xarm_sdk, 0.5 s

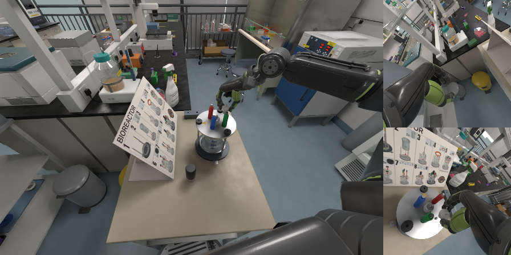R 498 -272 237, 0 -1 -100, 83 56 -1, 23, tips 15 27 124, 26 65 126, 8 65 126, -10 43 56, -22 41 51. L 423 386 425, 0 1 -100, -100 0 0, 32, tips 15 -23 124, 21 -71 125, 4 -70 125, -12 -71 121, -27 -72 109. Base. Head -15 46. Camera 100 -20 582, 67 -18 -72, -26 -97 0
right.set_servo_cartesian([498.2, -272.2, 236.6, -179.6, 0.3, 124.3])
right.set_gripper_position(201)
right.move_thumb(14.7, 27.2, 124.0)
right.move_index(26.1, 64.6, 125.6)
right.move_middle(7.8, 65.2, 125.7)
right.move_ring(-10.0, 43.1, 55.9)
right.move_little(-21.7, 41.3, 51.1)
left.set_servo_cartesian([423.5, 386.1, 425.3, -180.0, 0.7, -90.2])
left.set_gripper_position(283)
left.move_thumb(14.9, -23.3, 124.1)
left.move_index(20.7, -70.5, 125.5)
left.move_middle(4.0, -70.0, 125.0)
left.move_ring(-12.2, -70.7, 121.1)
left.move_little(-27.3, -72.5, 108.9)
base.move(0.0, 0.0, 0.0)
head.move(-14.9, 46.0)

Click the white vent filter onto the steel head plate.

right.set_servo_cartesian([495.4, -271.0, 229.2, -179.4, -0.1, 125.0])
right.set_gripper_position(72)
right.move_thumb(17.6, 57.3, 112.0)
right.move_index(21.5, 47.8, 119.6)
right.move_middle(5.9, 50.2, 118.7)
right.move_ring(-10.3, 42.6, 56.0)
right.move_little(-21.5, 41.8, 50.7)
left.set_servo_cartesian([423.9, 386.0, 425.2, -180.0, 0.7, -90.1])
left.set_gripper_position(284)
left.move_thumb(15.5, -23.7, 124.0)
left.move_little(-27.3, -72.6, 108.9)
base.move(0.0, 0.1, 0.0)
head.move(-14.7, 46.0)
